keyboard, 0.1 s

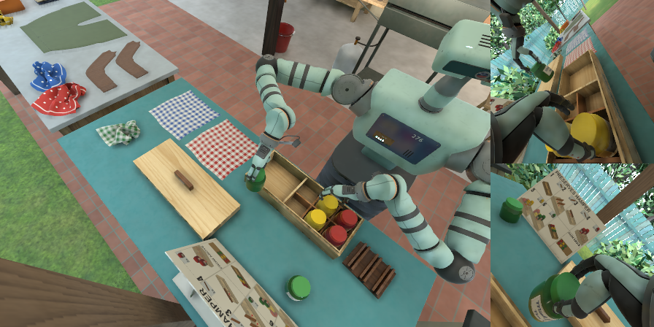R 90 677 413, -3 100 -4, -60 -5 -80, 48, tips 13 9 104, 17 70 105, 4 71 105. L 375 753 358, -1 100 0, 96 1 -27, 66, tips 13 0 104, 18 -78 105, 4 -78 105. Base. Camera 1646, 6 83 55, 100 -7 0

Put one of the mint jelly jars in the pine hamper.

R> x15 L> d3 r9 s5
